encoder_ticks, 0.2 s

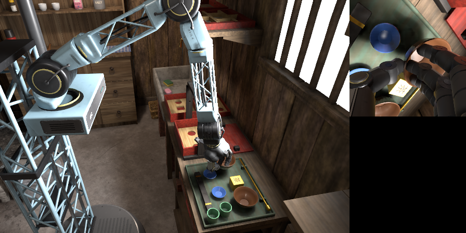R joints -2 58 -10 113 -74 -25 28, 691 4 103, 27 25 -93, 66 66 37, 0, tips 0 -17 175, 30 23 178, 0 5 175, -30 15 178. Torso joints 739. Base. Camera 449 -827 937, 4 83 -56, 100 -5 -1
2030,2712,1936,3336,1205,1766,2372,0,0,-17,175,30,23,178,0,5,175,-30,15,178,739,0,0,2048

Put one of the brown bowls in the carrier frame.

2016,2664,1916,3430,1258,1735,2287,0,0,-1,168,30,13,174,0,2,174,-30,2,174,739,0,0,2048
